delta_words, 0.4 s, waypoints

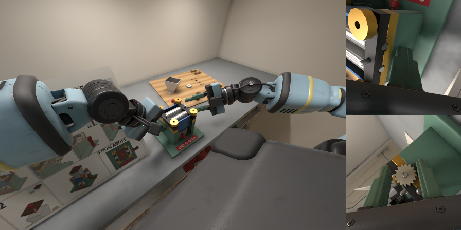R 66 289 355, -94 33 1, 30 86 -41, 36. L -38 310 256, 46 82 34, -65 57 -50, 0. Base. Head -42 44. Camera 386, 0 69 72, 100 0 0

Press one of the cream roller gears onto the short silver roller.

R left 10 up 1 near 8 tipaway 0 L right 2 away 1 tipaway 0 open 1 B500500500
